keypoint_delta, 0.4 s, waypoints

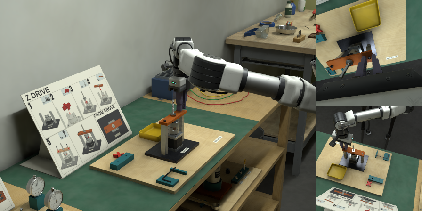R 85 597 1588, 0 100 1, 53 -1 85, 16. Base. Camera 761, 0 35 94, 100 0 0

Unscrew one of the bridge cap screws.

R500500501483499527517500468 B500500500
